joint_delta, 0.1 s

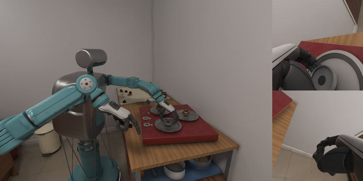R joints 124 102 -81 130 -97 85 -144, 403 -440 233, 0 0 -100, 99 -17 0, 0, tips 32 78 95, 29 110 121, 5 40 64. L joints 99 -8 -86 56 58 -63 46, 636 -125 97, 1 0 -100, -91 40 -1, 62, tips 15 -8 125, 21 -85 125, 4 -84 125. Torso joints 195. Base. Camera 500 -856 529, -8 95 -29, 100 7 -5

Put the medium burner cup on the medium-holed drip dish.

Rt500500500i500500500m500500500 L507507505512504491501506t500503500i500496500m500495500 B500500500
